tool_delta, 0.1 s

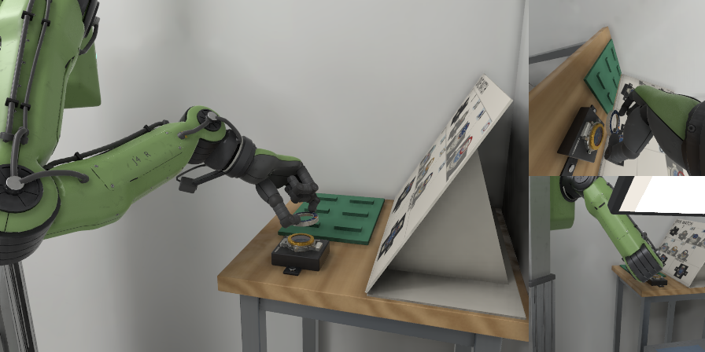R 64 270 706, 61 71 -35, 54 -4 84, 24, tips 17 19 107, 17 73 108, 6 44 63, -10 43 55. Base. Camera 331, -1 27 96, 100 3 0

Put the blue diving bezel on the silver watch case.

R495478506502505496485t500506498i501493498m500500500r500500500 B500500500
